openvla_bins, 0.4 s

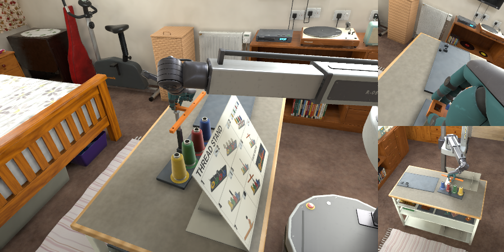R -47 -78 879, -17 67 72, 47 -59 66, 17, tips 15 31 122, 24 63 123, 7 63 123, -8 29 64, -17 31 56. Base. Camera 703, -8 -80 -59

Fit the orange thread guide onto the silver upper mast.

129 132 131 128 128 128 5 128 128 128 128 128 128 128 128 128 128 128 128 128 128 128 128 128 128
